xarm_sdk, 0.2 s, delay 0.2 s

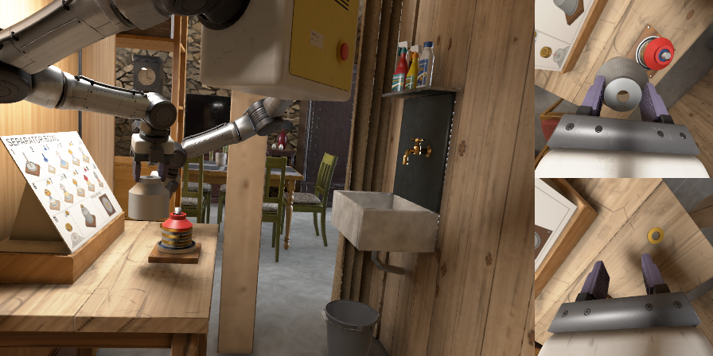R 589 -206 122, 38 2 -92, 5 -100 0, 52. L 378 8 252, 30 -14 -94, -43 -90 0, 55. Base. Camera -402 655 404, 54 -83 -14, -83 -55 7
right.set_servo_cartesian([589.3, -205.6, 121.6, 179.8, -22.6, 3.2])
right.set_gripper_position(470)
left.set_servo_cartesian([377.5, 8.4, 252.3, -180.0, -19.2, -25.5])
left.set_gripper_position(495)
base.move(0.0, 0.0, 0.0)

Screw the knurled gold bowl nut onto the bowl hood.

right.set_servo_cartesian([630.8, -270.9, 78.2, 179.8, -22.9, -3.8])
left.set_servo_cartesian([392.4, -81.3, 272.9, -180.1, -19.4, -25.4])
left.set_gripper_position(404)
base.move(0.1, -0.1, 0.0)
